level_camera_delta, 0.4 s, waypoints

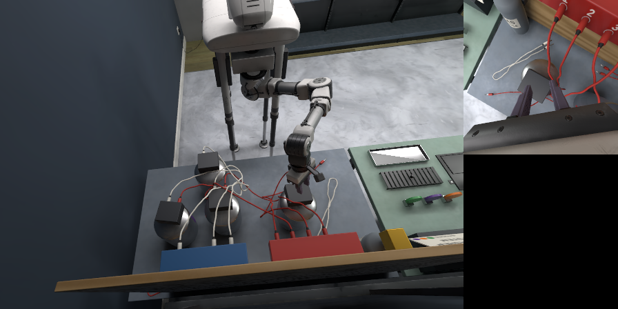R 205 790 343, 21 95 -22, -68 -2 -73, 36. Base. Camera 1910, -8 84 54, 100 9 0

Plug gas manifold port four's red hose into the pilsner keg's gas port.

R570501596500446501500 B500500500
